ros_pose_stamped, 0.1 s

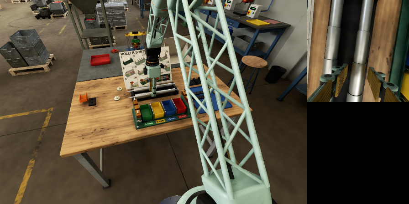R 833 -12 57, -1 0 -100, -100 0 1, 54. Base. Head -15 45. Camera 59 189 738, 68 -18 -71, -26 -97 0
pose: {position: {x: 0.8327, y: -0.0119, z: 0.0572}, orientation: {x: 0.708, y: -0.706, z: -0.001, w: 0.003}}
gripper: {position: 0.0536}
base: {forward: 0.0000, left: 0.0000, turn_left: 0.000}
head: {pan: -0.260, tilt: 0.785}

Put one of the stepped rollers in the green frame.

pose: {position: {x: 0.8318, y: -0.0117, z: 0.0490}, orientation: {x: 0.708, y: -0.706, z: 0.001, w: 0.001}}
head: {pan: -0.262, tilt: 0.785}
